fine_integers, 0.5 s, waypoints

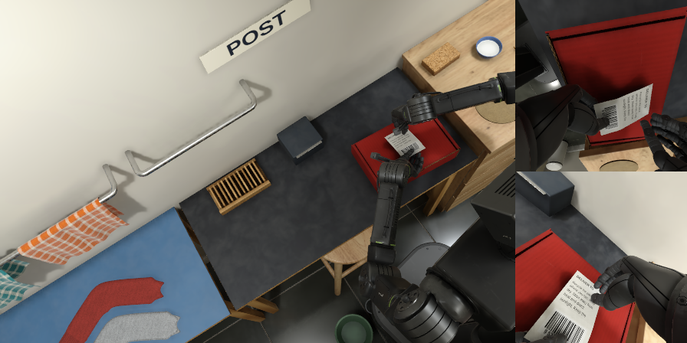R 469 -227 122, -26 8 -96, 92 -27 -28, 8, tips 12 29 104, 18 50 105, 4 50 105, -11 50 102, -23 53 91. L 398 -193 111, 25 -93 -27, 21 -22 95, 0, tips 13 -37 103, 17 -44 105, 4 -45 105, -10 -40 102, -24 -42 92. Base. Camera 138 340 1502, 38 -10 -92, -67 -72 -19
46873,-22678,12153,-23293,-17406,2445,809,1231,2902,10444,1752,4960,10528,355,4982,10547,-1066,5032,10204,-2311,5254,9148,39823,-19300,11081,18071,3728,844,0,1306,-3661,10315,1652,-4440,10477,374,-4505,10480,-1037,-4035,10229,-2357,-4153,9187,0,0,0

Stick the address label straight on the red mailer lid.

47157,-21566,11079,-23320,-17427,2428,836,1210,2829,10491,1751,4978,10533,356,4999,10555,-1067,5010,10205,-2301,5252,9150,39817,-19291,11066,18068,3725,843,0,1484,-5038,9693,1658,-3306,9952,398,-4056,10250,-1037,-4029,10230,-2340,-4238,9186,0,1,1
